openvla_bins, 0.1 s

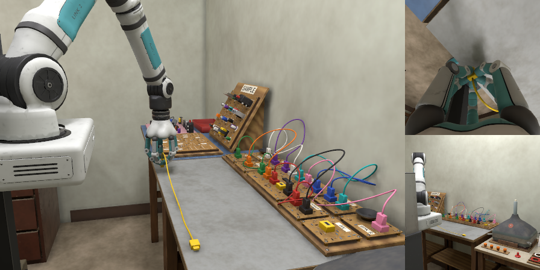R -139 91 1131, 0 97 23, 26 22 -94, 8, tips 0 -11 144, 14 0 140, 7 11 141, -6 10 141, -15 -1 141. Base. Camera 373, 0 -98 -22

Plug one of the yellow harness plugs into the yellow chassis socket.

128 128 128 128 128 128 0 128 128 128 127 128 127 128 128 128 128 128 128 129 128 127 128 128 128
